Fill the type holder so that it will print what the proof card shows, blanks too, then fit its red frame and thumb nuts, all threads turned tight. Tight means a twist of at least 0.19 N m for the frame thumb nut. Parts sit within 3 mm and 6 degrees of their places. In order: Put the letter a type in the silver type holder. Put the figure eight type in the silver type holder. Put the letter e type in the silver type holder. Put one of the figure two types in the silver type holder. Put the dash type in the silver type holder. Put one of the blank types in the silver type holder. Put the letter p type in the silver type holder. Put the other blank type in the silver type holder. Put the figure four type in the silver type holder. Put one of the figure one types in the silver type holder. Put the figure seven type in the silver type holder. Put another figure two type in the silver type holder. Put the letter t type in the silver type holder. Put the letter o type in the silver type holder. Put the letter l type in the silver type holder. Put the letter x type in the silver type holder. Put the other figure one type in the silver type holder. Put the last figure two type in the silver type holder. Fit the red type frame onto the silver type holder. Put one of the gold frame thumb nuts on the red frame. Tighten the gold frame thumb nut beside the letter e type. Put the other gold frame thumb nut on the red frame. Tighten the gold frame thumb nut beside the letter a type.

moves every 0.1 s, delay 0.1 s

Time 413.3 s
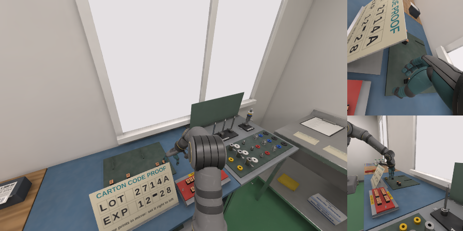C531 R495654375509599492401510510042t513511605i518565605m504565605e520564313 E474531

R424503483497459502500t500506500i500497500m500498500
R421507478498460502500t501513498i500494499m500496499
R421512473499462503500t500501500i500502500m500501500
R422516469500464504500
R425520465501467505500m500503501
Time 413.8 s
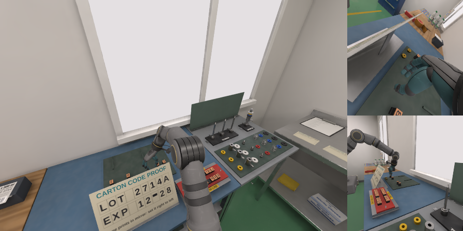C531 R466655369512599494410508457028t514520604i518559605m504561604e508573321 E474531

R428524462502470507500
R436527460502475508500
R446529461502479509500
R460525467501484508500
R473520475501488506500
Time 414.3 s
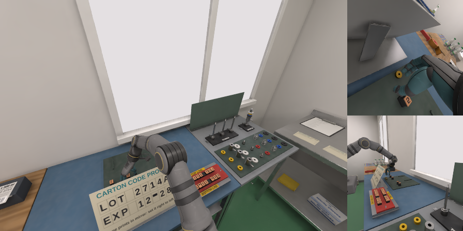C531 R439665355505600499433503426037t513515604i518564605m504565605e496582323 E474531

R485512485
R493506493
hold
hold
hold
